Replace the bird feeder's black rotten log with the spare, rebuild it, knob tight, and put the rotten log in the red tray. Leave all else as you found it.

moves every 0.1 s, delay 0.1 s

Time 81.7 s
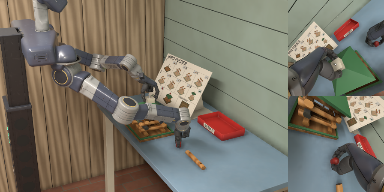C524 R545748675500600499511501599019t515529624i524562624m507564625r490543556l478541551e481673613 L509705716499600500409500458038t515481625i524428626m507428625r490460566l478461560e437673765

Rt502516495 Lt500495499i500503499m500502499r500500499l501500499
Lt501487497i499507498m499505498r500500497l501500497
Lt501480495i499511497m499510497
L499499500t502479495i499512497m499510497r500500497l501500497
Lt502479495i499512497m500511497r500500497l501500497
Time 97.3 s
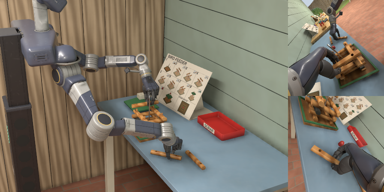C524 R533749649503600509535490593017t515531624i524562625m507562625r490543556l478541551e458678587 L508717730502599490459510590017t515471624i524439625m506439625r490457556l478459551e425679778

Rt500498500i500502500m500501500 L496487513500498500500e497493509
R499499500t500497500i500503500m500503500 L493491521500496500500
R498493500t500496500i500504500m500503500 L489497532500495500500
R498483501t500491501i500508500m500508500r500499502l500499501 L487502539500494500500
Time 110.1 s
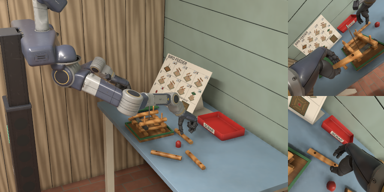C524 R556738691500600500588500547037t515521625i524573626m506572625r490542560l478540554e486667619 L473714738510599502405510470017t515471624i524440626m506439625r490457556l478458551e395702777

R483485499501484499500r500498503l501499504 L484529534500506500500e442504504
R480486499501482500500r500500502l501499504 L492538532500506500500e451497504
R478486500502482500500r500500502 L497545530500505501500e463493506
R478485499502482500500 L500547528500505500500
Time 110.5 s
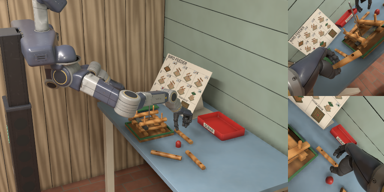C524 R548731691501600502574498567038t515520625i524573626m506573625r490540564l479539559e484664611 L467728752510599501403510479017t515471624i524440626m506439625r490457556l478458551e370704779

R478485499501482500500r500501501 L500542521501504500500
R478485499501482500500e494498488 L500536514501502500500
R478485499501482500500e495498490 L500526507500501500500
R479485499502482500500e494501491 L499516502
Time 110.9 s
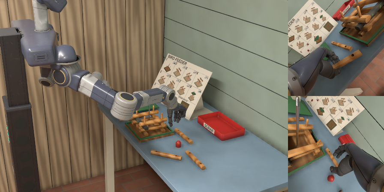C524 R539725691501600504553496585038t515520625i524573626m506573625r490540566l479539559e480664604 L467746760509600502402509484017t515471624i524440626m506439625r490457556l478458551e362701780

R478486499502481500500 L499507499
R478486498501481500500 L499502499
R478486499501482500500
R478486499501482500500
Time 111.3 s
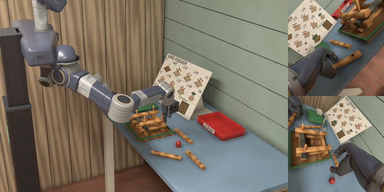C524 R528718690500600506524494597038t515520625i524573626m506573625r490541566l479539559e477665600 L467749760509600501402510484016t514471624i524440626m506439625r490457556l478458551e361702779

R479487500501482500500
R479488503501482500500e502498502
R480490507501482500500e505496505
R481493510501482500500
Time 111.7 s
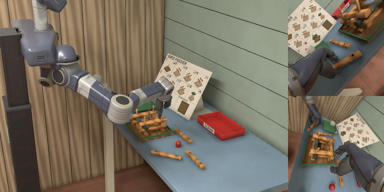C524 R519713691498600508497492600038t515520625i524573626m506573625r490541566l479539559e478664600 L467749760509600501402509484016t514471624i524440626m506439625r490457556l478458551e361702779

R482495513501482500500
R483497516501482500500 Lt505479493
R484500517501483499500
R486502516501484499500
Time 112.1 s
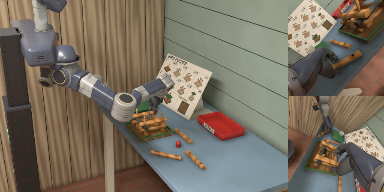C524 R513712697497600509473491596038t515520625i524573626m506573625r490541566l479539559e480665605 L467749760509600501402509484017t515471624i524440626m506439625r490457556l478458551e361702779

R489506512501488500500
R492511508501493500500e504504511
R495519504e501507507
R498526501500499500500e498511506
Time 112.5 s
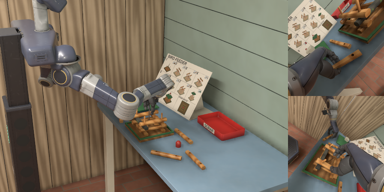C524 R509717702496599509458490590038t515520625i524573626m506573625r490541566l479539559e483668611 L467749761509600501402509484017t515471624i524440626m506439625r490457556l478458551e361702779

R499525500
R499519500
R499511500
hold
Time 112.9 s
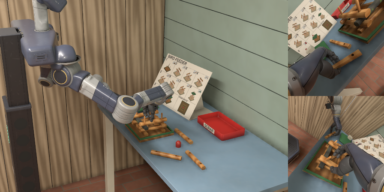C524 R508726702496599509458490590038t515520625i524573626m506573625r490541566l479539559e481672612 L467749760509600501402509484017t515471624i524440626m506439625r490457556l478458551e361702779

R499500500
hold
R499500499t500505500i500494500m500496500
R499505499t500507500i500493500m500495500
R499511499i500492500m500495500
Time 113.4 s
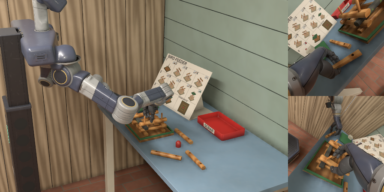C524 R508727702496599509458490590030t515524625i524569626m506569625r490541566l479539559e481673613 L467749760509600501402509484017t515471624i524440626m506439625r490457556l478458551e361702779

R499512499t500506500i500492500m500495500
R499511500t500506500i500492500m500495500
R499507500t500505500i499492499m500495500
Rt500500499i499497499m500495500
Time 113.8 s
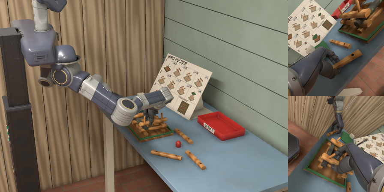C524 R508732702496599509458490590020t515528625i524562627m506564626r490541566l479539559e480675614 L467749760509600501402509484017t515471624i524440626m506439625r490457556l478458551e361702779

Rm500495500
Rt501511497i499493498m500497498
Rt502520495i499489497m500495497r500500497l500500498
Rt502527492i498486496m499492496l501500497
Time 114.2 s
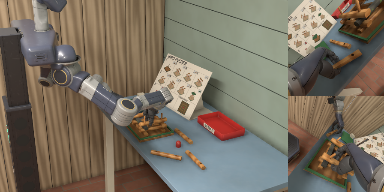C524 R508732702496600509458490590018t515529624i524561626m506562625r490541565l479539559e480675614 L467749760509600501402509484017t515471624i524440626m506439625r490457556l478458551e361702779

Rt502525492i497485495m499490496r500500497
Rr500500497l501501497
Rr500500497
Rt503523492l500500498
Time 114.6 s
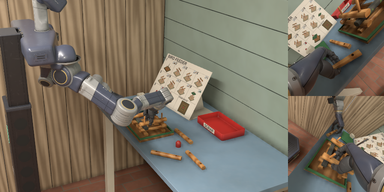C524 R508732702496600509458490590017t514530625i524561627m506562625r490540561l479540556e480675614 L467749760509600501402509484017t515471624i524440626m506439625r490457556l478458551e361702779

Rr500500497l500500498
hold
R499498500501500499500r500501497l500501498
R499496500501501498500
R498490500e501494495
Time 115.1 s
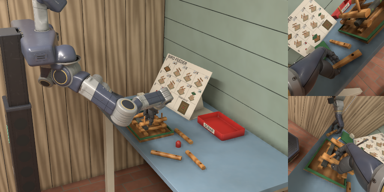C524 R508731702497599510458490590017t514530625i524561626m506562625r491541557l479540552e480675613 L467749760509600501402509484017t515471624i524440626m506439625r490457556l478458551e361702779

R499484499500500499500r499501499l500501499e504490496
R499478500e504489497
R499475500e504488498
R499476499m500490495r500502499
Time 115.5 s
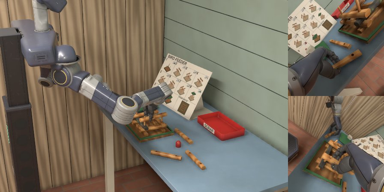C524 R508723702498599510458490590017t514530625i524561626m506562625r490542556l478541551e481670611 L467749760509600501402509484017t515471624i524440626m506439625r490457556l478458551e361702779

R499480499
R499489500
R500496500
hold
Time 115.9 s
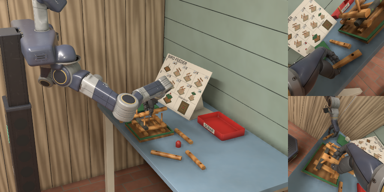C524 R508717702498599510458490590017t514530625i524561626m507562625r490543556l478541551e482668610 L467749760509600501402509484017t515471624i524440626m506439625r490457556l478458551e361702779

hold
R499493498 Lt503483495i498511497m500507498
R500487495 Lt501493499i499504499m500503499
R501487487 Lt500501500i500499500m500499500
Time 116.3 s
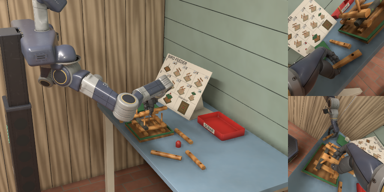C524 R509715701498599510458490590017t514530625i524561626m507562625r490543556l478541551e482667610 L467749760509600501402509484017t515471624i524439626m506439625r490457556l478458551e361702779

R503491478e495495486 L499499500t500502500i500498500m500498500
R506497467e491497481 L499493500t500504500i500497500m500497500
R507503462500500501500e488501480 L499484500t500504500i500497500m500496500
R506512464e488506485 L501473498500502499500t500508500i500490499m500491500r500501502l500500502
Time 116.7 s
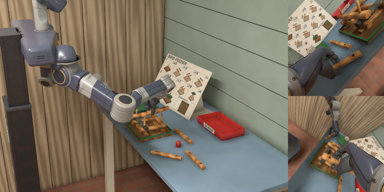C524 R511713690498599510458490590017t514530625i524561626m507562625r490543556l478541551e480666604 L467747761509600501402509484023t515474624i524436626m506436625r490457556l478458551e361701780

R504521471e489510490 L502466497500504500500t500505500r500502506l501502505
R503533479499501501500e490514496 L504468494500509500500t500503500i499493499r500502504l500501503
R502543485e492518502 L507474491500515500500i499498500r500503504l501502505
R502547488e493520505 L509476490500518500500m500499500r500502504l500501504
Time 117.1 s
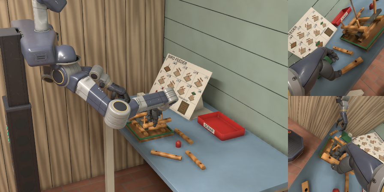C524 R513724679496599510459490591017t514530625i524561626m507562625r490543556l478541551e474670599 L469733758510600500401510495037t515480624i524427625m506428625r490459560l478460555e365698785

R501546489e494519507 L510477489500518500500
R500540492500500500500e496516508 L510478487500518499500
R500532496 L510480486500518499500r500499501l501500501
R500522499 L512483485499518500500r500499501
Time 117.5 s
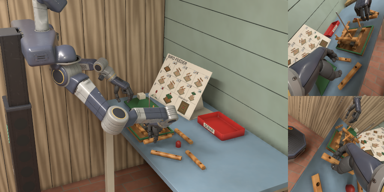C524 R514745675496599510459489591017t514530625i524561626m507562625r490543556l478541551e471680602 L474723752510600498404510526037t515480624i523427625m506427626r490461564l478461559e376685797

R499513500 L514485484499518500500r500499501
L514488482500518500500r500500501
R499501499 L515490481500518500500r500500501
L516492480499518500500e531487500
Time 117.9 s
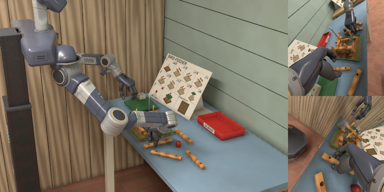C524 R514749675496599510459490591016t514530625i524561626m507562625r490543556l478541551e471682603 L481717744508600495415509551037t515480624i523427625m506427626r490460566l479461559e389678801

L517494479499518499500e531489497
L517494479500518499500
L517494479500518500500
L517494479500518500500
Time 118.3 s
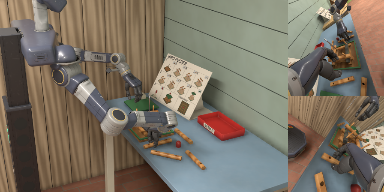C524 R514749675496599509459490591016t514530625i524561626m507562625r490543556l478541551e471682603 L489715735506600493432510573037t515480624i523427625m506427626r490460566l479461559e403673798

L517494480500518499500
L515495481500517499500
L513497483500515500500
L509503488499511500500
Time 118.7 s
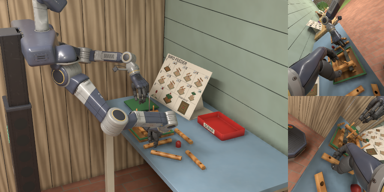C524 R514749675496599509459490591016t514530624i524561626m507562625r490543556l478541551e471682603 L495713728505600492451510586037t515480624i523427625m506427626r490460566l479461559e413672793

L505510492499506500500e511501491
R499500500 L502519496
L501525499
L499525500500500499500
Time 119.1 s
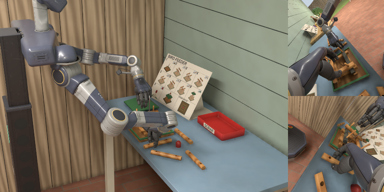C524 R514749675496599509459490591016t514530624i524561626m507562625r490543556l478541551e471682603 L498719725503599490458510590037t515480624i523427625m506427626r490460566l479461559e419673789

L499519500
L499510500
hold
Rt504523493
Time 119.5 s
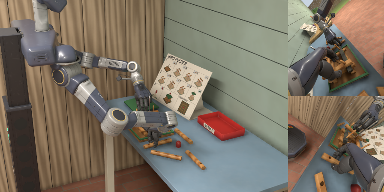C524 R514749675496599509459490591016t514530624i524561626m507562625r490543556l478541551e471682603 L498726725504599490458510590037t515480624i523427625m506427626r490460566l479461559e418677787

hold
L498500500t500496500i500504500m500505500
L498505501i500505500
L498511501501501500500t500496500i500505500m500506500
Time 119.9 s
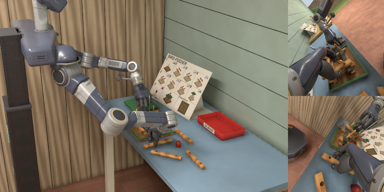C524 R514749675496599510459490591017t514530625i524561626m507562625r490543556l478541551e471682603 L498727725504599490458511590031t515477624i523430625m506431626r490460566l479461559e417678787

L499513501t500497500i500505500m500506500
L499511500t500497500i500505500m500506500
L499506499t500497500i500505500m500506500e501500499
Lt500496500i500505500m500506500
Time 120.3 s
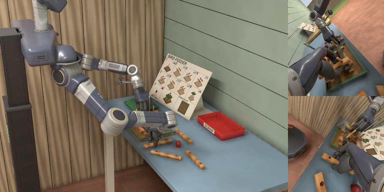C524 R514749675496599510459490591017t515530625i524561626m507562625r490543556l478541551e471682603 L498732725504600491459510591022t515473624i524436625m506437626r490460566l479461559e417679785

Lt500496500i500505500m500501499
Lt500501500i500501500m500502499
Lt500493498i499504498m500505497r500500499
Lt501484495i499507497m499510496r500500497l500500497
Lt502479493i498510496m499512495
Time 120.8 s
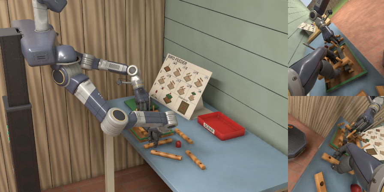C524 R514749675496599510459490591017t515530625i524561626m507562625r490543556l478541551e471682603 L498732725504600491459510591019t515472624i523438625m506439625r490460565l479461559e417679786

Lt502480494r500500497
Li499510497r500500497l501500498
Ll501499498
Lr500500497l501499498
Lr500500497l500500498
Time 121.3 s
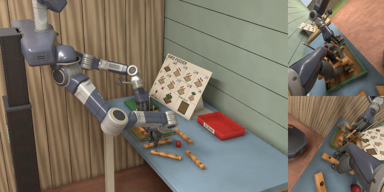C524 R514749675496599510459490591017t515530625i524561626m507562625r490543556l478541551e471682603 L498732725504600491459510591017t515471624i524439625m506439625r490460561l479460555e417679786

L499498501500499499500
L498495500501499498500r500499498l500500498
L498489500501500498500
L499483500
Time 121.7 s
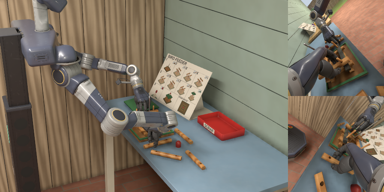C524 R514749675496599510459490591017t515530625i524561626m507562625r490543556l478541551e471682603 L498730725506600492458510590017t515471624i524439625m506439625r491460558l479460552e417678787

L499478501r499499499l500499499
L499474501
L498477500e504487505
L499481500r500499499l500499499
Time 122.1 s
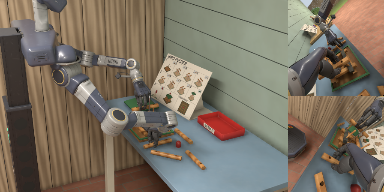C524 R514749675496599510459490591017t515530625i524561626m507562625r490543556l478541551e471682603 L498720725506599492458510590017t515471624i524439625m506439625r490459557l478459552e418674789

L499489500
hold
hold
hold
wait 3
